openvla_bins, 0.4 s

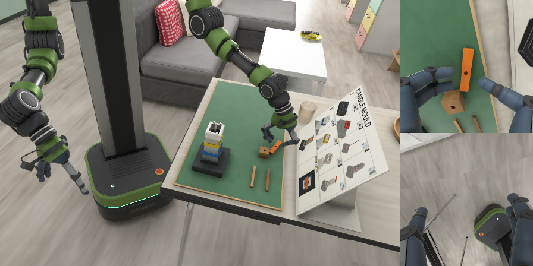R -387 140 816, -1 83 55, -92 -22 32, 126, tips 0 -75 146, 12 74 147, -12 74 147. L 294 40 1096, -6 76 65, 80 42 -42, 34, tips 0 26 129, 12 -25 130, -12 -25 130. Base. Camera 1518, 6 -76 -65

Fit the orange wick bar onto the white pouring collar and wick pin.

128 127 128 128 128 128 255 128 128 128 128 128 128 128 128 128 127 133 132 128 130 128 63 128 125 127 128 130 128 128 130 128 128 128 128
